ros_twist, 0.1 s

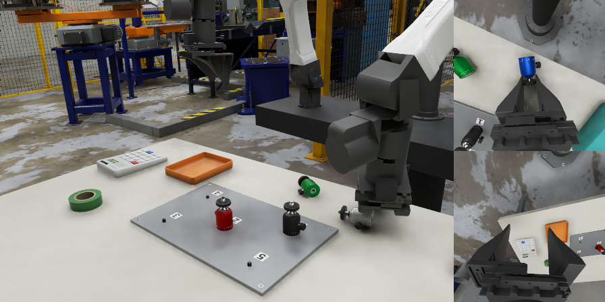R 357 -351 180, 7 -1 -100, 19 98 1, 75. L 382 130 13, -21 -16 -96, -61 79 0, 24. Camera 973 473 354, -57 -75 -34, -78 62 -5

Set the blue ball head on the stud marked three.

right_twist: {linear: {x: 0.000, y: 0.000, z: 0.000}, angular: {x: 0.00, y: 0.00, z: 0.00}}
right_gripper: {position: 0.075}
left_twist: {linear: {x: 0.013, y: -0.001, z: 0.010}, angular: {x: 0.16, y: -0.10, z: -0.05}}
left_gripper: {position: 0.014}
